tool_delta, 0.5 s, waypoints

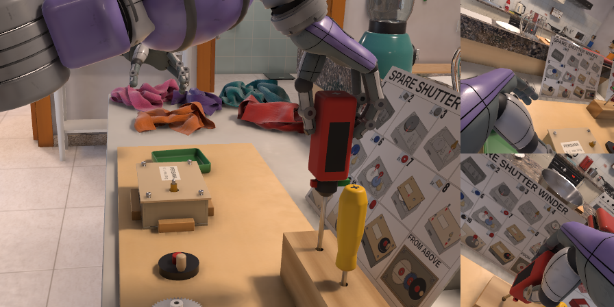R 133 193 669, -2 100 0, 98 2 20, 36, tips 15 21 124, 21 71 126, 4 71 125, -12 71 122. L -140 247 1130, 16 54 -82, -98 1 -19, 85, tips 15 3 125, 21 -97 125, 4 -97 126, -13 -97 122. Base. Camera 445, 1 33 94, 100 -3 0

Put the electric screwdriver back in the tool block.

R500500510500500499485t503543483i499475492m500486495r500493499 L500500500499500500499t500500500i500500501r500500500 B500500500
